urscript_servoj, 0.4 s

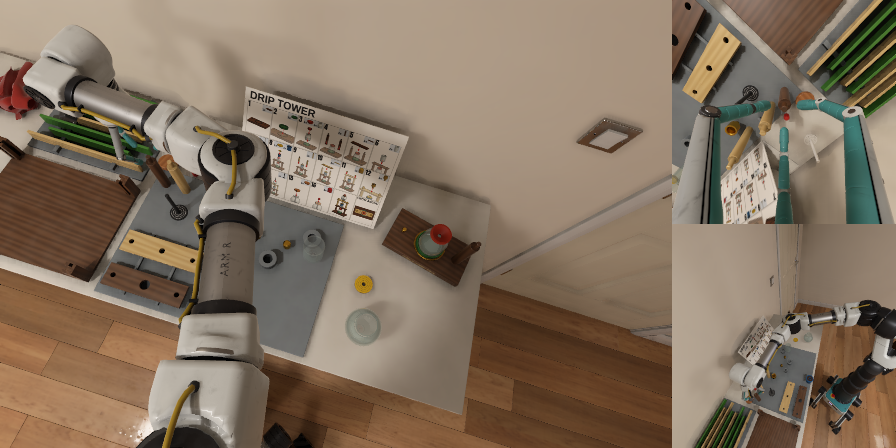R joints 75 47 -78 71 80 -87 72, 667 -413 187, 0 0 -100, 66 -75 0, 46, tips 0 -29 199, 25 15 199, -26 15 199. Torso joints 448. Base. Camera 36 -342 1001, 20 -33 -92, -69 -71 10
servoj([1.3028, 0.8160, -1.3633, 1.2430, 1.3905, -1.5160, 1.2593])
rq_move(187)
set_thumb([0.000, -0.029, 0.199])
set_index([0.025, 0.015, 0.199])
set_middle([-0.026, 0.015, 0.199])
set_torso([0.448])
set_base([0.000, 0.000, 0.0000])

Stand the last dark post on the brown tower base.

servoj([1.2207, 0.7829, -1.3698, 1.1817, 1.3564, -1.4248, 1.2358])
set_thumb([0.000, -0.030, 0.199])
set_middle([-0.025, 0.015, 0.199])
set_base([0.000, 0.000, -0.0002])
